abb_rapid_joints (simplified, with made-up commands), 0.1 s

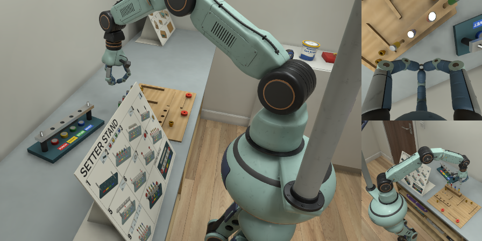R joints 27 56 62 2 59 -51, 578 -293 123, -1 0 -100, 91 40 -1, 10, tips 0 -14 132, 11 6 133, -11 6 133. Torso joints 317. Base. Camera 172 728 688, 10 -83 -56, -98 -18 10
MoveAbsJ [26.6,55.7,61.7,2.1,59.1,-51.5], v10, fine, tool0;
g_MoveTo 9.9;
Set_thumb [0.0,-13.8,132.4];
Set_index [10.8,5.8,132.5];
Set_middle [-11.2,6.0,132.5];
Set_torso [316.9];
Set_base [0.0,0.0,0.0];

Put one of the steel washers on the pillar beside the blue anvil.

MoveAbsJ [23.1,55.2,60.7,2.3,60.5,-57.0], v300, fine, tool0;
g_MoveTo 0.0;
Set_thumb [0.0,-12.5,131.9];
Set_index [7.7,4.1,130.4];
Set_middle [-8.1,4.2,130.4];
Set_base [0.1,0.0,0.0];
